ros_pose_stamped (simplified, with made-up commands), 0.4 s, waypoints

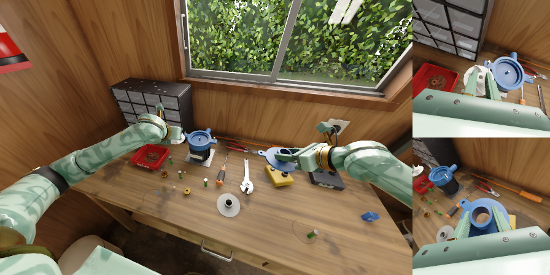R 536 -146 200, 54 56 -63, 72 -69 0, 46. L 534 291 190, 73 9 -68, 12 -99 0, 18. Base. Head 17 41. Camera 130 25 575, 72 22 -66, 29 -96 0
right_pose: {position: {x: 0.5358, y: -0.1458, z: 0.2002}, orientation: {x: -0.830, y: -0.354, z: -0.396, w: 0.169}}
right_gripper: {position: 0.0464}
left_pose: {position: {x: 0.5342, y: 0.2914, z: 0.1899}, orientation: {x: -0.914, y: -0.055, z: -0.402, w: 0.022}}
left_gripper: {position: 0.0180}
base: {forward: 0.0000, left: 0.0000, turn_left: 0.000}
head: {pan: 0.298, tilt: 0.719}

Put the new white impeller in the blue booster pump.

right_pose: {position: {x: 0.5353, y: -0.1462, z: 0.2012}, orientation: {x: -0.830, y: -0.354, z: -0.397, w: 0.170}}
right_gripper: {position: 0.0300}
left_pose: {position: {x: 0.5933, y: 0.2113, z: 0.1944}, orientation: {x: -0.914, y: 0.001, z: -0.405, w: -0.002}}
left_gripper: {position: 0.0091}
